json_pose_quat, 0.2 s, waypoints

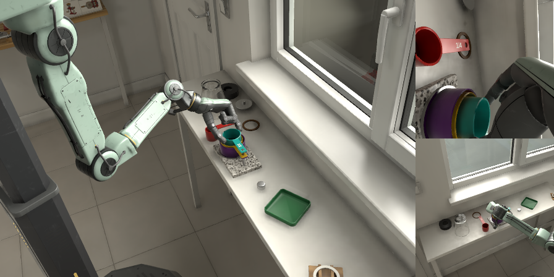R 557 -68 93, 2 -65 -76, 100 3 0, 39, tips 20 17 149, 20 96 150, 8 54 76, -14 52 68. Base. Camera -228 -990 1064, 46 62 -63, 74 -66 -11
{"arm": {"position": [0.557, -0.068, 0.093], "rotation": [0.252, 0.652, 0.674, -0.241], "gripper": 0.039, "thumb": [0.020, 0.017, 0.149], "index": [0.020, 0.096, 0.150], "middle": [0.008, 0.054, 0.076], "ring": [-0.014, 0.052, 0.068]}, "base": [0.000, 0.000, 0.000]}

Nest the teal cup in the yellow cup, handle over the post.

{"arm": {"position": [0.558, -0.066, 0.091], "rotation": [0.251, 0.655, 0.670, -0.242], "gripper": 0.024, "thumb": [0.021, 0.031, 0.147], "index": [0.021, 0.082, 0.148]}}
